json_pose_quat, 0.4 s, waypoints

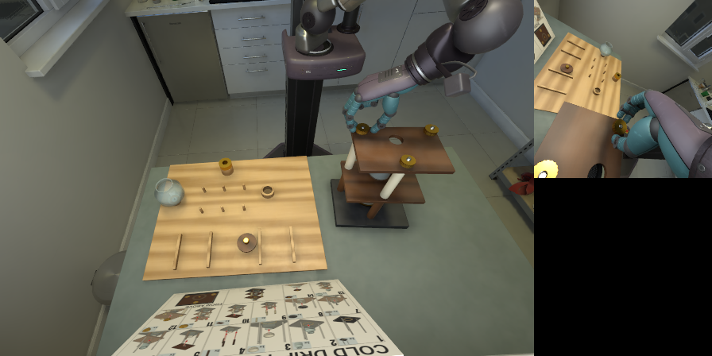R 565 24 282, 0 1 -100, -34 -94 -1, 29, tips 15 25 124, 24 69 125, 6 67 126, -10 43 56, -22 42 51. Base. Camera 957 -191 662, -58 -2 -82, 5 100 -5
{"arm": {"position": [0.565, 0.024, 0.282], "rotation": [0.003, -0.985, 0.171, -0.001], "gripper": 0.029, "thumb": [0.015, 0.025, 0.124], "index": [0.024, 0.069, 0.125], "middle": [0.006, 0.067, 0.126], "ring": [-0.010, 0.043, 0.056], "little": [-0.022, 0.042, 0.051]}, "base": [0.000, 0.000, 0.000]}

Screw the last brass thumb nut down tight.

{"arm": {"position": [0.565, 0.025, 0.284], "rotation": [0.001, -0.947, -0.322, -0.001], "gripper": 0.030, "thumb": [0.015, 0.024, 0.124], "middle": [0.006, 0.071, 0.126], "ring": [-0.010, 0.041, 0.057], "little": [-0.022, 0.041, 0.052]}}
